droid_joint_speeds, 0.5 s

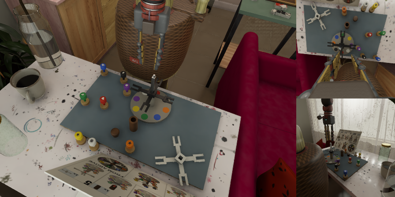R joints -23 -7 28 130 1 28 10, 337 134 243, 1 1 -100, 21 -98 -1, 41. Torso joints 264. Camera 782 330 680, -55 -23 -80, -45 89 5

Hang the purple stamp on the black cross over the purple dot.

[0.36, 0.17, 0.23, 0.04, -0.02, -0.41, -1.64, 0.71, 0.001]
